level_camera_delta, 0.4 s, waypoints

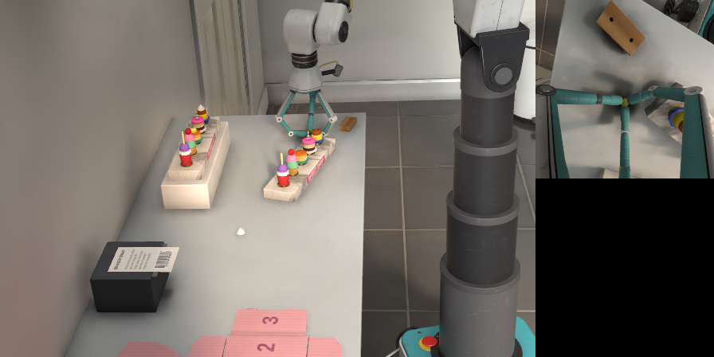R 27 981 1910, 0 100 0, -19 0 -98, 9, tips 0 -11 166, 10 6 167, -9 6 167. Base. Camera 964, -4 49 87, 100 8 0

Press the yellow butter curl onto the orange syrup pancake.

R495439468500520500497t500501500i498499499m502499499
